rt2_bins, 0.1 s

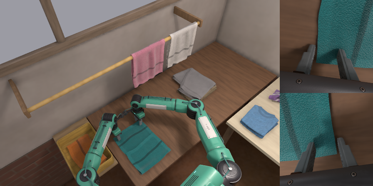R 705 -199 23, -10 6 -99, 99 -2 -10, 41. L 702 -11 23, -10 -5 -99, -99 -2 10, 41. Base. Camera 50 234 1258, 53 -37 -76, -61 -79 -4

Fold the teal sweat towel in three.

0 128 128 127 128 128 128 160 128 128 127 128 128 128 160 128 128 128
